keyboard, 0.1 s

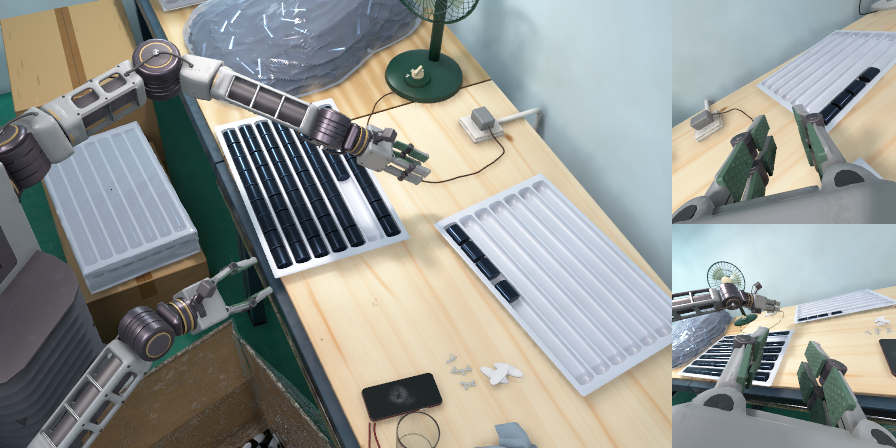R -145 1218 866, 72 23 65, 47 53 -71, 50. L 199 1287 1232, 86 52 1, 0 2 -100, 34. Camera 1432, 1 77 64, 100 -1 0

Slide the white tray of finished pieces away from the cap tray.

L> a4 f11 w14 e1 j2 x1
